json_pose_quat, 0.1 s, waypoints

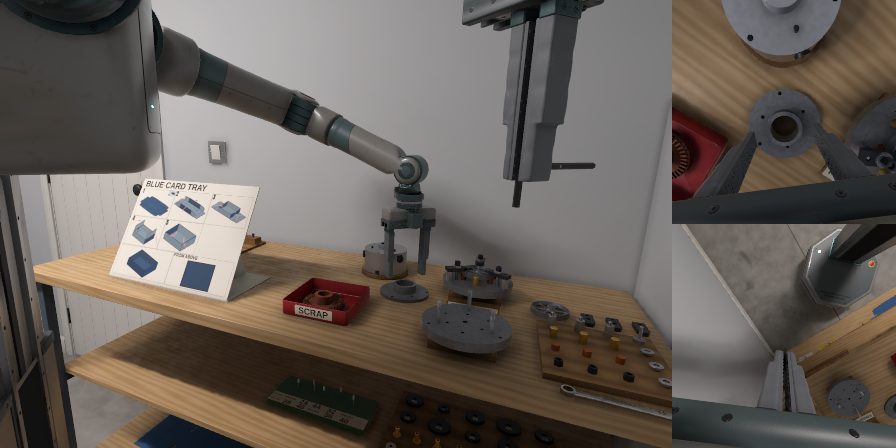R 426 -359 370, 0 0 -100, -6 100 0, 4. L 673 214 61, 0 0 -100, 100 -5 0, 82. Base. Camera 167 -600 390, 35 91 -21, 93 -36 1
{"right": {"position": [0.426, -0.359, 0.370], "rotation": [0.002, 0.032, -0.999, 0.001], "gripper": 0.004}, "left": {"position": [0.673, 0.214, 0.061], "rotation": [0.001, -0.726, -0.688, 0.002], "gripper": 0.082}, "base": [0.000, 0.000, 0.000]}

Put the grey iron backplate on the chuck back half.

{"right": {"position": [0.425, -0.359, 0.370], "gripper": 0.000}, "left": {"position": [0.674, 0.215, 0.055], "rotation": [0.000, -0.726, -0.688, 0.001]}, "base": [0.000, 0.000, -0.001]}
